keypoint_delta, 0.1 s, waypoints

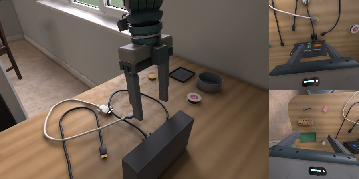R -360 230 118, 0 100 0, 84 0 55, 128. L 47 302 343, 12 98 -13, 71 0 71, 90. Camera 1230, 1 59 81, 100 -1 0

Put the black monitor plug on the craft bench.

done
